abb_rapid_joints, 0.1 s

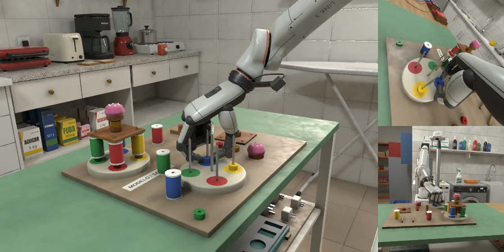R joints 8 3 126 42 44 -105, 544 57 28, 3 1 -100, 70 71 3, 8, tips 25 45 155, 26 85 156, 9 64 89, -14 61 79, -31 59 72. Torso joints 370. Camera 157 641 339, 57 -76 -30, -81 -59 -2
MoveAbsJ [8.0,2.8,126.0,41.8,44.2,-104.6], vmax, fine, tool0;
g_MoveTo 7.6;
Set_thumb [24.8,45.2,154.6];
Set_index [25.5,84.6,156.3];
Set_middle [9.1,63.6,88.8];
Set_ring [-14.1,61.1,79.3];
Set_little [-31.2,59.4,71.9];
Set_torso [370.3];

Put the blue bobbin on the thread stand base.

MoveAbsJ [8.1,1.1,124.8,38.6,46.3,-101.9], vmax, fine, tool0;
g_MoveTo 11.2;
Set_thumb [24.8,42.2,154.5];
Set_index [25.5,87.0,156.2];
Set_middle [9.1,63.6,88.7];
Set_ring [-14.5,60.7,79.4];
Set_little [-30.5,59.1,72.5];
